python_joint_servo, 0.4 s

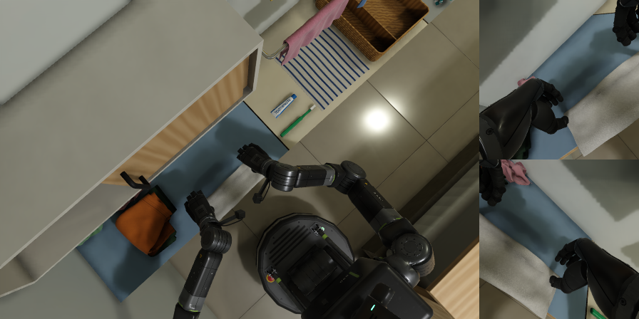R joints 55 16 -38 105 20 -94 35, 573 -77 49, 8 1 -100, 99 15 8, 33, tips 15 23 124, 21 71 126, 4 71 126, -13 71 122, -28 74 109. L joints 86 43 -81 108 44 -72 62, 571 137 48, 8 -1 -100, -99 13 -8, 33, tips 15 -23 124, 21 -71 125, 4 -71 126, -12 -71 122, -27 -73 109. Torso joints 186. Base. Camera 501 34 1179, 9 -8 -99, -67 -74 0
right.servo_j([0.952, 0.284, -0.667, 1.831, 0.341, -1.637, 0.608])
right.gripper.move(0.033)
right.move_thumb(0.015, 0.023, 0.124)
right.move_index(0.021, 0.071, 0.126)
right.move_middle(0.004, 0.071, 0.126)
right.move_ring(-0.013, 0.071, 0.122)
right.move_little(-0.028, 0.074, 0.109)
left.servo_j([1.494, 0.743, -1.407, 1.890, 0.773, -1.250, 1.088])
left.gripper.move(0.033)
left.move_thumb(0.015, -0.023, 0.124)
left.move_index(0.021, -0.071, 0.125)
left.move_middle(0.004, -0.071, 0.126)
left.move_ring(-0.012, -0.071, 0.122)
left.move_little(-0.027, -0.073, 0.109)
torso.move(0.186)
base.move(0.000, 0.000, 0.000)

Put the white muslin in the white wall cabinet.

right.servo_j([0.946, 0.293, -0.671, 1.874, 0.310, -1.620, 0.618])
right.gripper.move(0.034)
right.move_middle(0.004, 0.070, 0.126)
left.servo_j([1.513, 0.764, -1.425, 1.934, 0.726, -1.237, 1.132])
left.gripper.move(0.034)
torso.move(0.185)
